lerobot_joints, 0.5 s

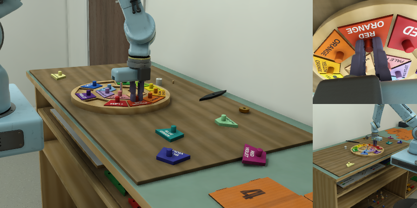R joints -18 41 -18 121 27 26 59, 490 34 806, 0 1 -100, -100 4 0, 11. Torso joints 495. Base. Camera 3 -894 1126, 48 82 -31, 87 -50 4
{"j1.pos": -18.2, "j2.pos": 41.5, "j3.pos": -17.9, "j4.pos": 121.1, "j5.pos": 27.0, "j6.pos": 25.7, "j7.pos": 58.7, "grip.pos": 16, "t1.pos": 494.7, "forward.pos": 0.0, "left.pos": 0.0, "turn_left.pos": 0.0}

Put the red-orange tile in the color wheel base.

{"j1.pos": -18.2, "j2.pos": 41.5, "j3.pos": -17.9, "j4.pos": 121.1, "j5.pos": 27.1, "j6.pos": 25.7, "j7.pos": 58.8, "grip.pos": 35, "t1.pos": 494.5, "forward.pos": 0.0, "left.pos": 0.2, "turn_left.pos": 0.0}
